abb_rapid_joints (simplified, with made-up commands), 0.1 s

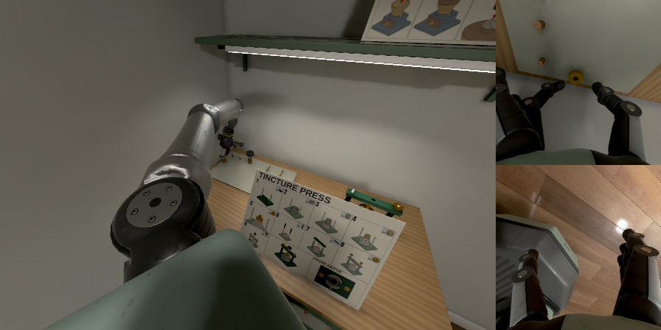R joints -22 18 -29 44 5 -15 147, 67 -350 376, 9 -12 -99, -43 -90 8, 126, tips 0 -75 145, 23 74 147, 0 74 147, -23 74 147. L joints 94 66 -124 34 -75 14 101, 396 792 911, -13 16 -98, -77 -64 0, 42, tips 0 31 145, 23 -102 129, 0 -29 146, -23 -99 132. Torso joints 763. Base. Head 58 41. Camera 97 74 1498, 41 64 -65, 84 -54 0
T_ROB_R: MoveAbsJ [-21.9,18.4,-28.8,43.6,4.5,-15.2,147.5], v10, fine, tool0;
T_ROB_R: g_MoveTo 126.1;
T_ROB_R: Set_thumb [0.0,-75.3,145.1];
T_ROB_R: Set_index [23.0,73.7,146.7];
T_ROB_R: Set_middle [0.0,73.7,146.7];
T_ROB_R: Set_ring [-23.0,73.7,146.7];
T_ROB_L: MoveAbsJ [93.7,65.8,-124.0,34.3,-75.0,14.2,100.8], v10, fine, tool0;
T_ROB_L: g_MoveTo 42.3;
T_ROB_L: Set_thumb [0.0,31.1,145.0];
T_ROB_L: Set_index [23.0,-102.2,128.9];
T_ROB_L: Set_middle [0.0,-28.9,146.4];
T_ROB_L: Set_ring [-23.0,-98.9,132.4];
Set_torso [762.9];
Set_base [0.0,0.0,0.0];
Set_head [57.5,40.6];

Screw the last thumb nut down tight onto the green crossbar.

T_ROB_R: Set_index [23.0,73.6,146.8];
T_ROB_R: Set_middle [0.0,73.6,146.8];
T_ROB_R: Set_ring [-23.0,73.6,146.8];
T_ROB_L: MoveAbsJ [89.2,62.9,-125.0,28.6,-72.8,18.9,99.8], v300, fine, tool0;
T_ROB_L: g_MoveTo 42.6;
T_ROB_L: Set_thumb [0.0,31.2,145.0];
T_ROB_L: Set_index [23.0,-102.3,128.8];
T_ROB_L: Set_middle [0.0,-29.5,146.3];
T_ROB_L: Set_ring [-23.0,-103.6,127.8];
Set_head [57.4,40.6];
